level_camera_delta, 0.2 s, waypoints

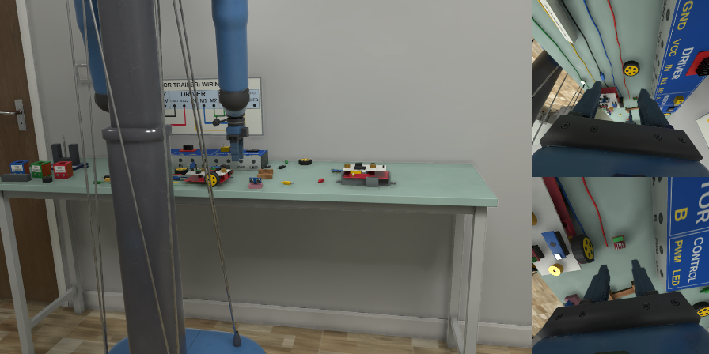R -123 397 1906, 0 100 -1, 26 0 97, 41. L -437 316 1961, 42 89 -18, 55 -9 83, 65. Base. Camera 1270, -1 24 97, 100 3 0

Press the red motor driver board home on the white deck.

R473513510501494500500 L500500500 B500500500
